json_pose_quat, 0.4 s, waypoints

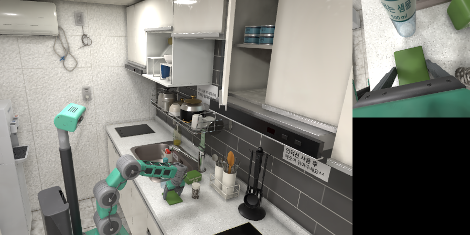R 511 116 18, 7 38 -92, 98 -17 0, 94. Camera -285 -1017 987, 56 77 -30, 82 -58 2
{"arm": {"position": [0.511, 0.116, 0.018], "rotation": [0.128, -0.751, -0.629, -0.152], "gripper": 0.094}}

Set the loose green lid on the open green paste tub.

{"arm": {"position": [0.510, 0.115, 0.114], "gripper": 0.090}}
